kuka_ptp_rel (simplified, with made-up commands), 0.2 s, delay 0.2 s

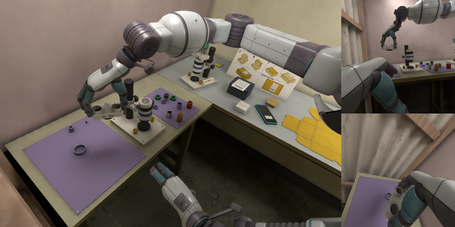R joints 114 42 -86 107 72 -57 24, 750 -29 199, 2 0 -100, 72 70 2, 88, tips 21 3 154, 34 111 155, 9 112 155. L joints 1 12 -12 141 29 -42 9, 458 18 30, 32 -60 -73, -89 9 -46, 119, tips 21 14 152, 30 -130 154, 6 -130 154. Torso joints 420. Base. Camera 402 366 636, 22 -72 -65, -91 -39 13

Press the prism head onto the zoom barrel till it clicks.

R: PTP_REL {A1 -0.25, A2 3.67, A3 1.30, A4 -0.02, A5 9.47, A6 -1.02, A7 -14.56}
R: GRIP(73.7)
